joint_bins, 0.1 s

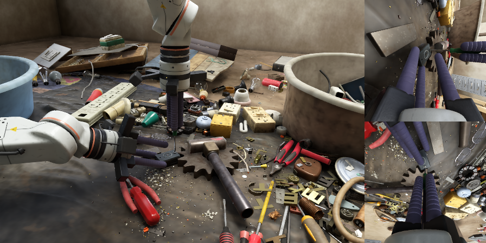R joints 110 -13 2 61 18 -57 39, 732 -103 107, 0 0 -100, 23 97 0, 10. L joints 32 21 119 86 -164 -30 -49, 697 -77 32, 70 -55 -44, 35 -27 90, 40. Torso joints 31. Camera 186 -320 388, 85 31 -42, 35 -94 2

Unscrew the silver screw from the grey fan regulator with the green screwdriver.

128 132 135 129 117 129 96 1 128 128 128 128 128 128 128 62 128
